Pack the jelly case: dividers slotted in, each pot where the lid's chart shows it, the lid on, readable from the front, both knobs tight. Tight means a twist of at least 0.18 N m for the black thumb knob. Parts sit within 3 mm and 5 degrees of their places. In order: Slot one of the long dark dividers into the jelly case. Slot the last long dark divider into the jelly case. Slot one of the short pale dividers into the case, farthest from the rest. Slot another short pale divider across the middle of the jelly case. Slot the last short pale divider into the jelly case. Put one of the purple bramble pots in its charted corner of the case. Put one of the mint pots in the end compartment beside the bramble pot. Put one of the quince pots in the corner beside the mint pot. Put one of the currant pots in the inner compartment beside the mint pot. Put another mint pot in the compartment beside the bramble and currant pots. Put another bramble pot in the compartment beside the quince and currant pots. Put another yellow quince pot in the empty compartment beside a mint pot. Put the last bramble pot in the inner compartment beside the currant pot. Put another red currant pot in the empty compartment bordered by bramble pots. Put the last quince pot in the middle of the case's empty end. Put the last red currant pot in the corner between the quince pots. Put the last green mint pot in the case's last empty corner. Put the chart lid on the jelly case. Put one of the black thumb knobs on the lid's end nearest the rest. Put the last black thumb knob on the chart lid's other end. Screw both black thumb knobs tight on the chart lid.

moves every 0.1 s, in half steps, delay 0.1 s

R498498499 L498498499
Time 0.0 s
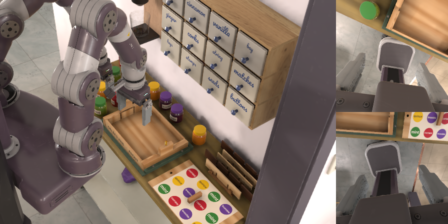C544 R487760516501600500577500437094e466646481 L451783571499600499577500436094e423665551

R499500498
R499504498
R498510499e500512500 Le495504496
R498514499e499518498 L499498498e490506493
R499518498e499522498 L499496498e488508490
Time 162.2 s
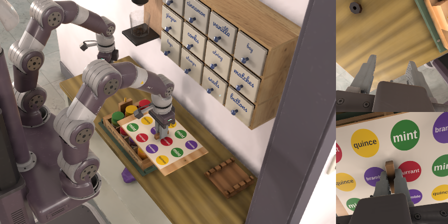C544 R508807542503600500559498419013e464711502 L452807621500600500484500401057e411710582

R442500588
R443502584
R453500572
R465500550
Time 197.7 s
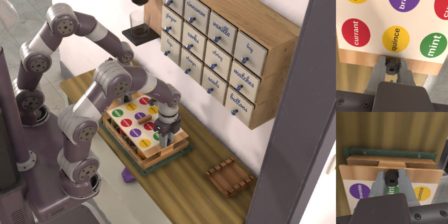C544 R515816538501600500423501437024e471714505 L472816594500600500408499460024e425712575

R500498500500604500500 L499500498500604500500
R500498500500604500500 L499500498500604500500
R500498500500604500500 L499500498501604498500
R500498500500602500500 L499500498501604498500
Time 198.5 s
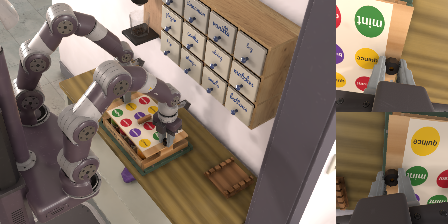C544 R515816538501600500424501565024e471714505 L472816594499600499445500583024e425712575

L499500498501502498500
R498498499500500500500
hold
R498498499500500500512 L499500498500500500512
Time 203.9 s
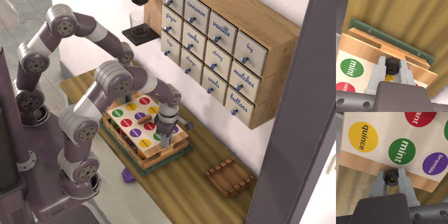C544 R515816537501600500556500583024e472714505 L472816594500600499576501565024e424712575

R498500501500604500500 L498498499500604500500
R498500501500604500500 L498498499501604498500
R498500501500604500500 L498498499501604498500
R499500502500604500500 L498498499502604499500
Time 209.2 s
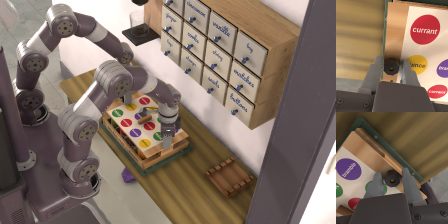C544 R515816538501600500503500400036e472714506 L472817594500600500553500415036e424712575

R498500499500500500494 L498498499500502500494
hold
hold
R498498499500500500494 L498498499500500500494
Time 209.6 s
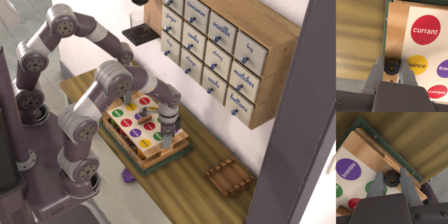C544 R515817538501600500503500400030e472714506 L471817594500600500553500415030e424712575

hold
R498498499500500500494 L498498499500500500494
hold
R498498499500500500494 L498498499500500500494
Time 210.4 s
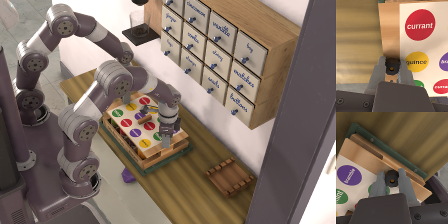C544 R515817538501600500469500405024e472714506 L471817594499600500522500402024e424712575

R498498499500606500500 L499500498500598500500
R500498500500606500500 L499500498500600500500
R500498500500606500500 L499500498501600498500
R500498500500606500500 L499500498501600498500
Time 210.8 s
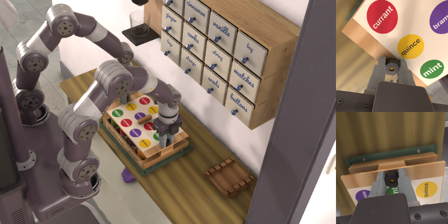C544 R515817537500600500411500455024e472714506 L471817594500600499450499414024e424712575

R500498500500596500500 L499500498500600500500
R500498500501558498500 L499500498500600500500
R500498500501522498500 L499500498501600498500
L499500498501600498500
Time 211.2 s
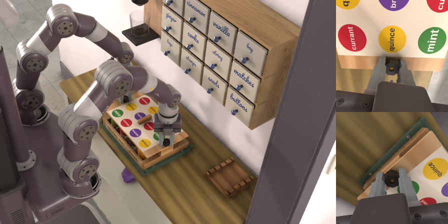C544 R515817537501600500400501498026e472714506 L472817594500600499407499462024e424713575

L498500499502592501500
R500498500500502500504 L498498499502556501500
L499498498501520498494
L498498499501504498494
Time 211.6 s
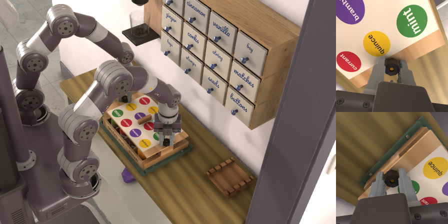C544 R515817537501600499400501499026e472714506 L472817594499600500401499513026e425713575

hold
hold
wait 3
R500498500500500500540 L498498499500500500540
R500498500500500500540 L498498499500500500540
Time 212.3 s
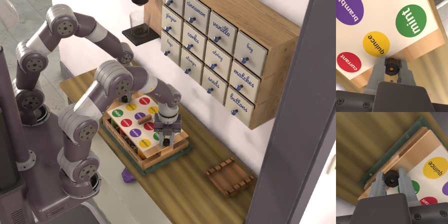C544 R515817538501600500400501499040e472714506 L471817594500600500401500514031e424713575

R498498499500500500514 L498498499500500500524
hold
R498496499 L499496498
R498484499 L499484498
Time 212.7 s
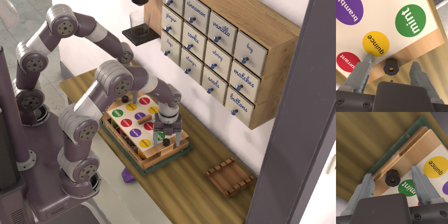C544 R515817538500600499400500500070e472714506 L471817594499600500401499514070e424713575

R500472494 L493472502
R504466470 L473466515
R509466444 L449466527
R515478423 L431478537
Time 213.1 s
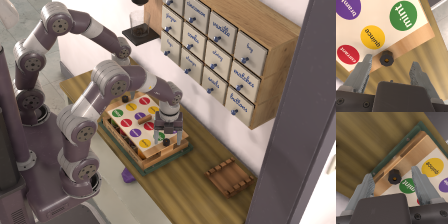C544 R516811533501600500400501499070e470712503 L468811596500600499401500514070e420710574

R517492411500500500500 L419492544
R519498412 L419500546
R517498418 L426500541
R511500439 L444500530
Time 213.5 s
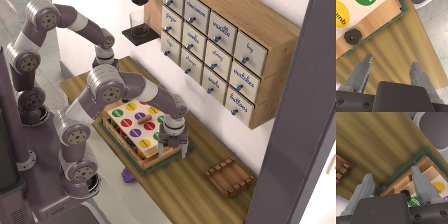C544 R520809515500600501400500500070e468709495 L451809605500600499401501514070e410707575

R507500460 L464500519
R503498480 L481500509
hold
hold
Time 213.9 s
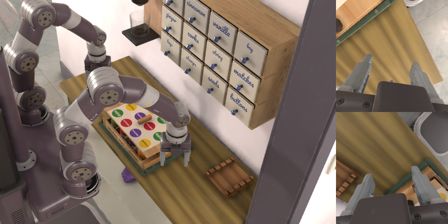C544 R521809508500600500400500499070e468709492 L445809609500600499401500514070e406706575

hold
hold
hold
hold
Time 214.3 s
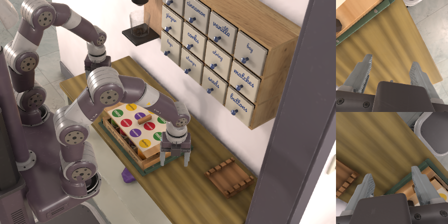C544 R521809508500600500400500499070e468709492 L445809609500600499401500514070e406706575

hold
hold
hold
hold
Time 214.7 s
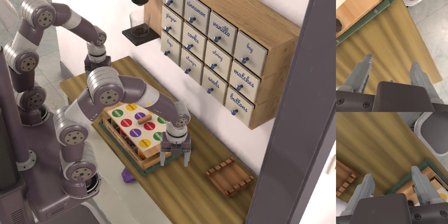C544 R521809508500600500400500499070e468709492 L445809609500600499401500514070e406706575

done
